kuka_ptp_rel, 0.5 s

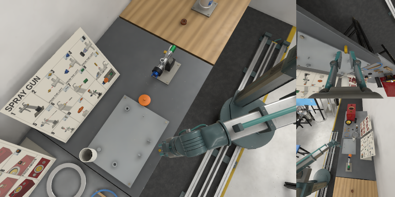R joints 42 83 99 99 -5 -63 12, 587 -499 51, 21 -28 -94, 79 61 0, 23. Torso joints 655. Base. Camera 653 -533 856, -27 -16 -95, -51 86 0

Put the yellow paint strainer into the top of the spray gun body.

PTP_REL {A1 0.04, A2 -1.20, A3 3.1, A4 3.0, A5 -0.03, A6 1.20, A7 0.06}
